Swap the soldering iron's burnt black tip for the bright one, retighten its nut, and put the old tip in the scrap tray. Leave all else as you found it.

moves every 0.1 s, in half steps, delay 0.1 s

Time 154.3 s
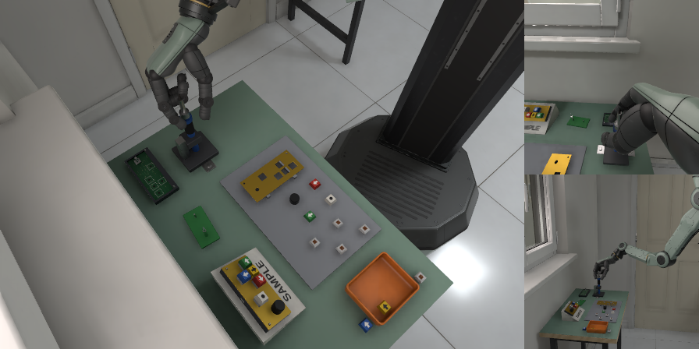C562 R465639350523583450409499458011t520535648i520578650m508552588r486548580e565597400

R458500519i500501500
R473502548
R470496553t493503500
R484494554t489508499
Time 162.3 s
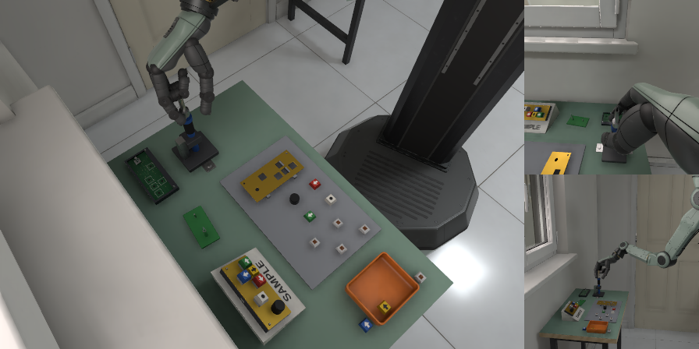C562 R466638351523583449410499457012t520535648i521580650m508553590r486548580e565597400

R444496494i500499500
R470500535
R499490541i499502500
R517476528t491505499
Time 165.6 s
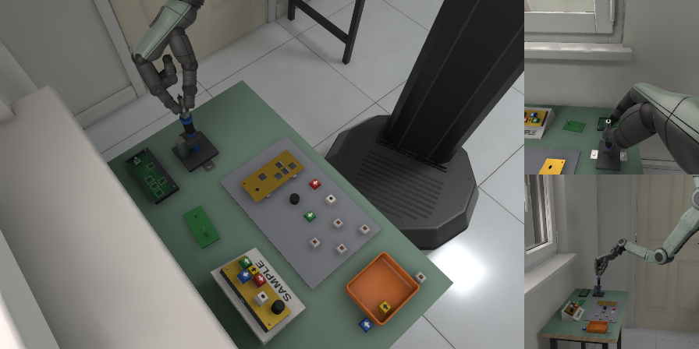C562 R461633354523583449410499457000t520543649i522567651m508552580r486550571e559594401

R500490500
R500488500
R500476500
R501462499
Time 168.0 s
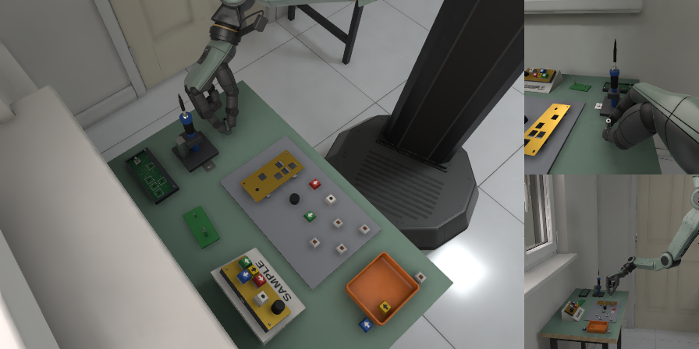C562 R477666366528583452414500449000t520543648i522567651m508552580r486550571e568599406

Rt500504499
hold
Ri500497499
Rt500502500i500499500
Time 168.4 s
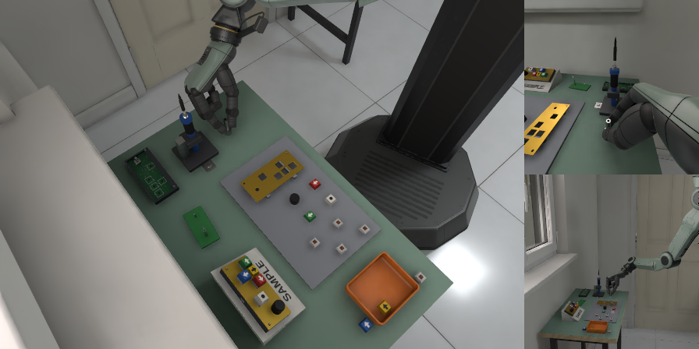C562 R477667366528583452414499450000t521543648i522567650m508552580r486550571e568599406

Rt500500499i500501500
Rt500499500
Ri500501500
Rt500499500i500501500
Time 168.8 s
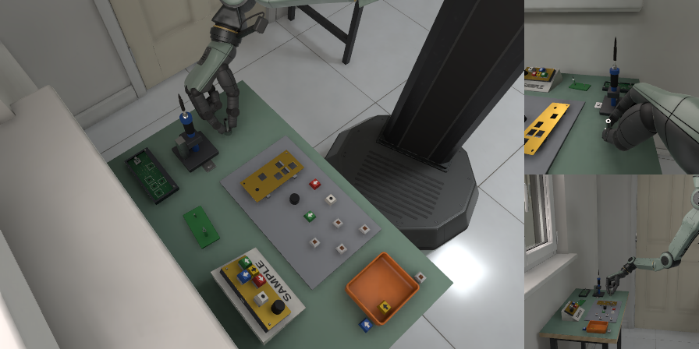C562 R477667366528583452414499450000t520542648i522568650m508552580r486550571e568599406

Rt500498500i499503500
Rt500494500i499507500m500500502r500499502
Rm500499504r500499505
Rt499497500m500498505r500499506
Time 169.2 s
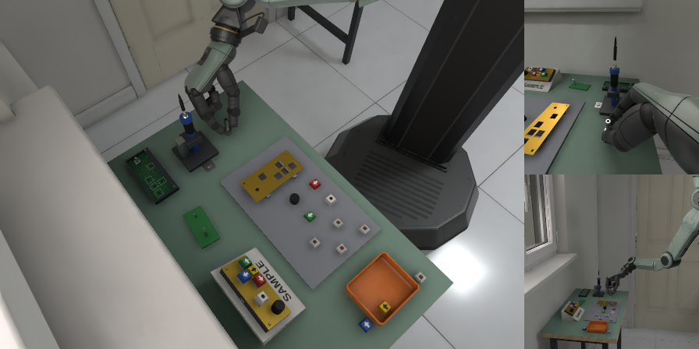C562 R477667366528583452414499450006t520538648i521572650m508552581r486550572e568599406

Rt499500500m500499504r500499505
R500498500m500500503r500499503
Rm500500503r500499502
R500496500m500501502
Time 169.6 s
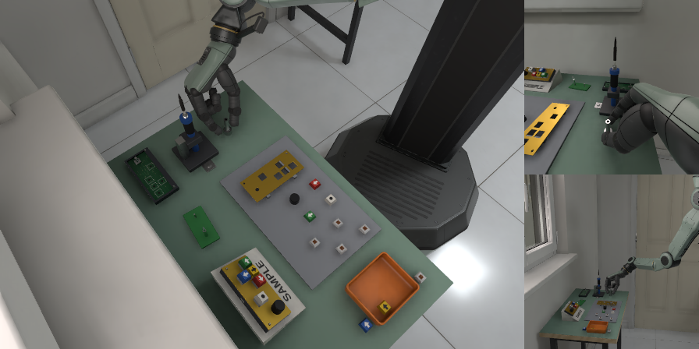C562 R477667366528583452414499450008t519537648i521575651m508551587r487548579e568599406

R500490500m500501502r500500501
R500476500
R500460500m500501501
R501436499
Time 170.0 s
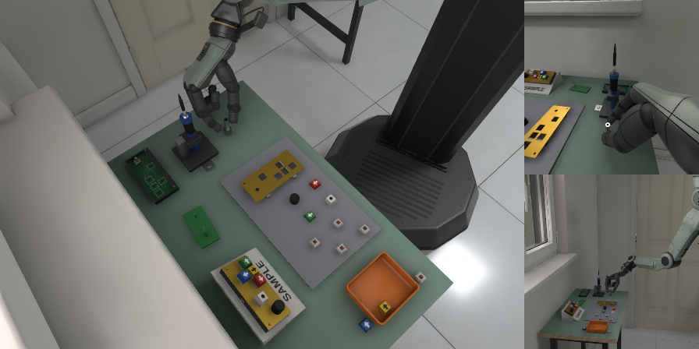C562 R477663366527583452414499450008t519537648i521575651m508552589r486548580e569599406

R500414497
R495400494
R487396488
R476396481
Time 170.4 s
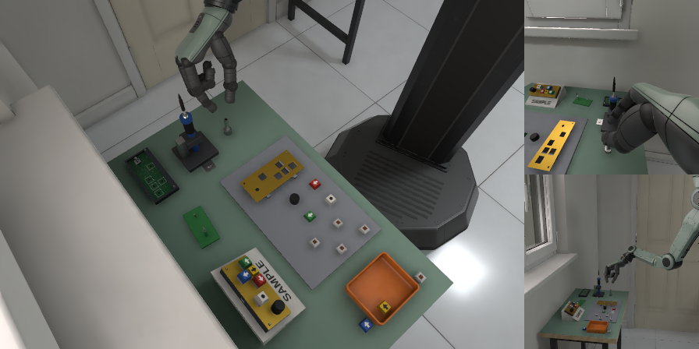C562 R476643365527583452413499450008t519537648i521575651m508553589r486548580e571600406

R469400477
R462408469
R455416465
R455446465
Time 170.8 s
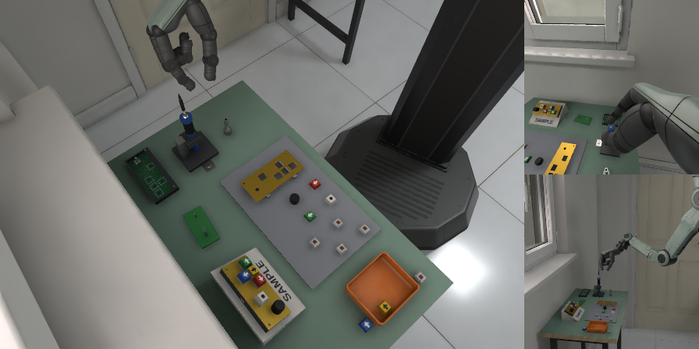C562 R468620359527583452414499450008t519537648i521575651m508553589r486548580e560594403

R459484469
R473534478
R486568491
R497572497
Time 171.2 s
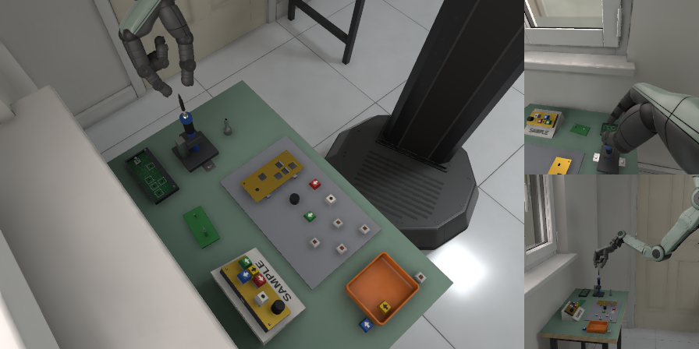C562 R461625354528583452414500449008t519537648i521575651m508553589r486548580e554590401

R500554500
R503530500
hold
hold
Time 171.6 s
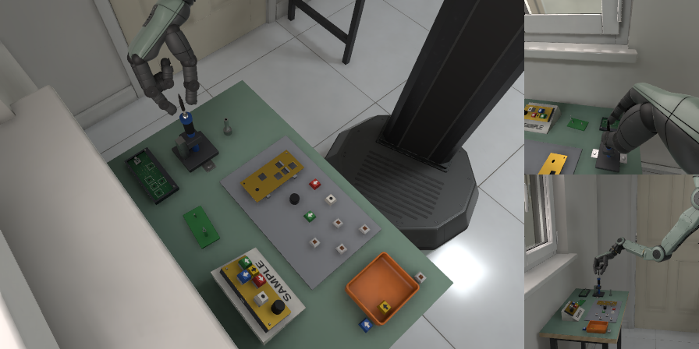C562 R461632354528583452414500450008t519537648i521575651m508553589r486548580e555590401

hold
R500502500i500497499
R499502501t500504500i500494499
Ri500494500
Rt500504500
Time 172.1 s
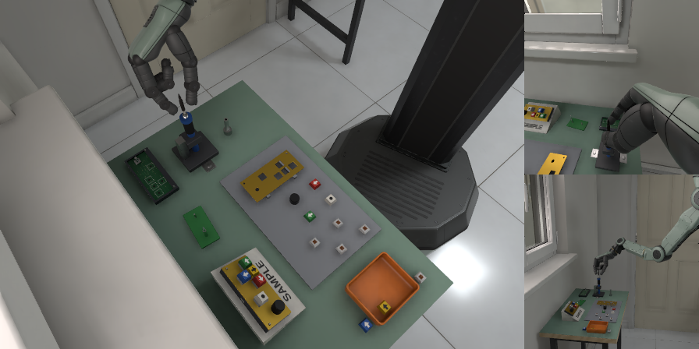C562 R461633354528583452414499450005t519538648i521571650m508553589r486548580e555590401

Rt500504500i500496500
Ri501494500
R500498500t500504500
R500496500t500504500i501495500
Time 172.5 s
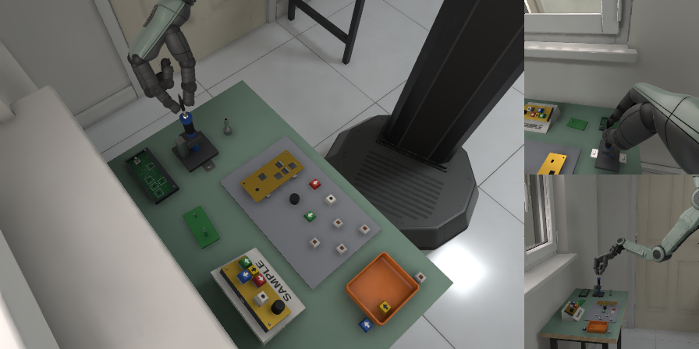C562 R461633354528583452414499450000t520542648i522567651m508553589r486548580e555590401

R501494499t500500499i500497499
R501494499t501503499i501493498m500500499r500500499
R501492499t501504498m500500496r500500496
R501488501t501505499
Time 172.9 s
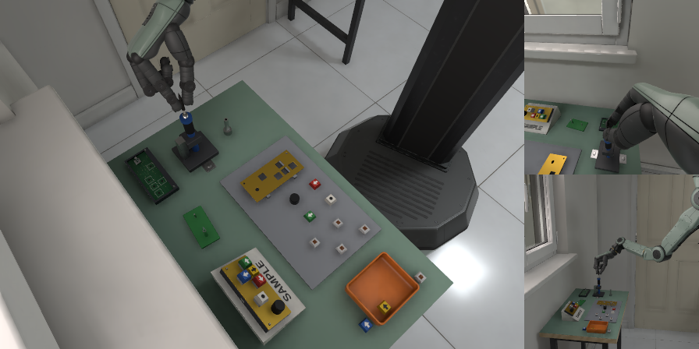C562 R461632354527583452414499450000t519543648i522564651m508553589r486548579e555590401

R503480503m500500496r500500496
R504476502m500500496r500500497
R503472500m500500496r500501497
R503470500i500496498m500500497r500501497
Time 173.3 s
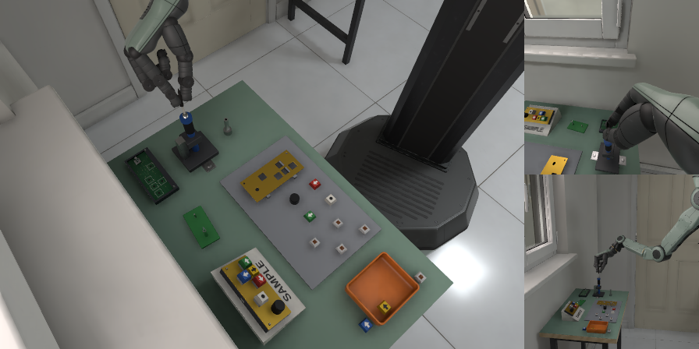C562 R461628354527583452414499450000t519543648i522563651m508553584r487548575e555590401

R506470498
R510476491501500501500
R528494475504500504500
R548512460507500505500
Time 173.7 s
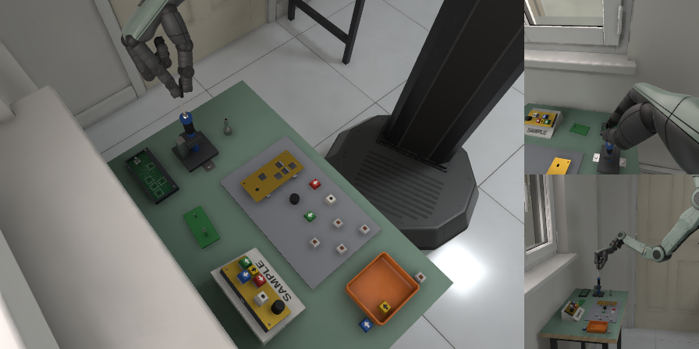C562 R463622352526584452413499450000t519541649i522561650m508553581r486549572e558592400

R564524449508500506500
R575528439509500508500
R579532435509500508500
R579532435511500509500t503507498i500499499m500500499r500501499
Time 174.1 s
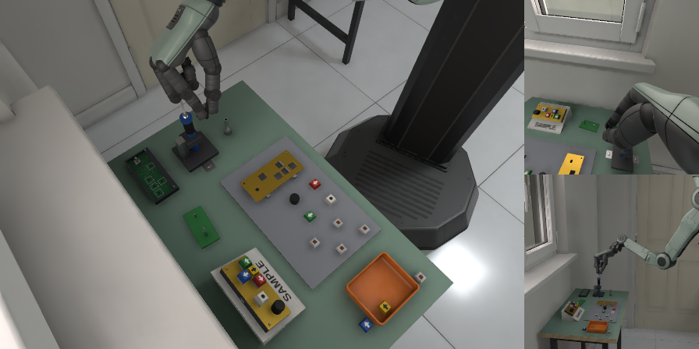C562 R475627342522588458413498450000t519541649i523561650m508553581r486549572e569599396

R579532435514498509500
R579530435514498509500
R578530437512500508500
R578532437512500508500
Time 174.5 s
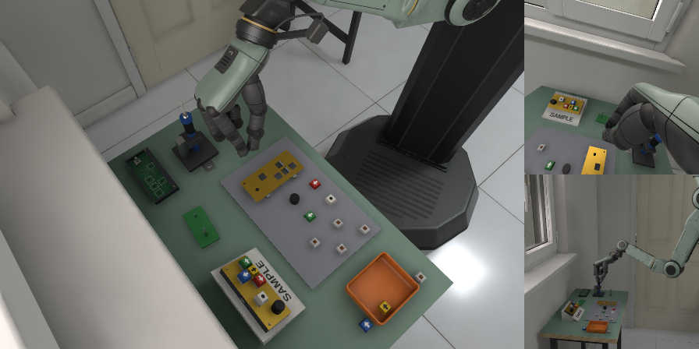C562 R492634329516593467414496449000t520541649i522561650m508553580r486550571e586606392

R578532434512500511500
R579532435512500511500
R579532435514500509500
R579532435514500509500
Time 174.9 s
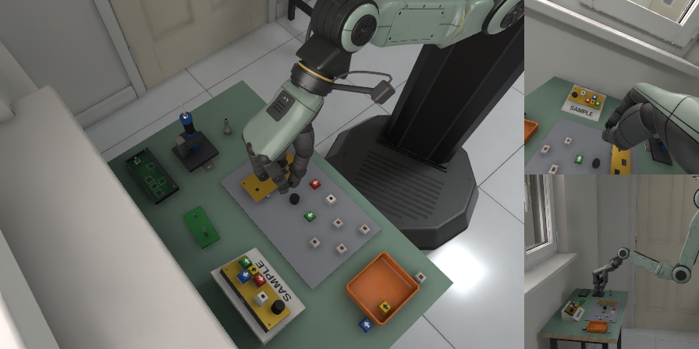C562 R509641315508597476414495449000t520541649i523561650m508553580r486550571e600610391

R578530437512500511500
R578532437511502509500
R579532435511502509500
R578532437509500508500
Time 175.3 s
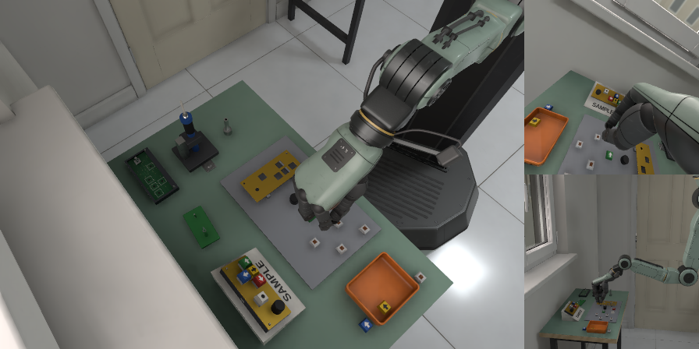C562 R529649299500599487414493450000t520541649i523561650m508553580r486550571e608611389

R575532439511500506500
R569528442508500506500
R554522455505500503500
R536514471504500502500
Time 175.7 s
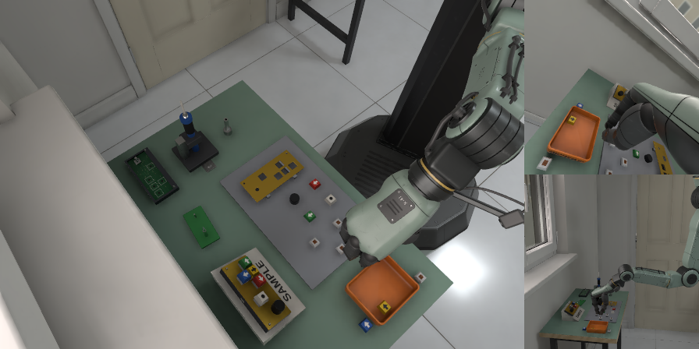C562 R543655288494600494414492450000t520541649i523561650m508553580r486550571e610610386

R518506487
R504502496
R500500500
hold
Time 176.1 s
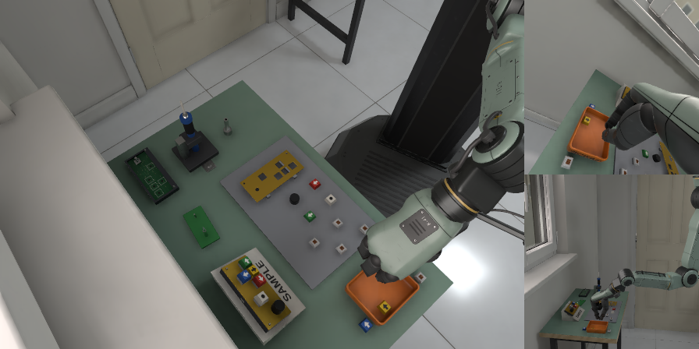C562 R548657284493600496414492450000t520541649i523561650m508553580r486550571e610610384

R500502500
R500512497
R502522496
R502532496
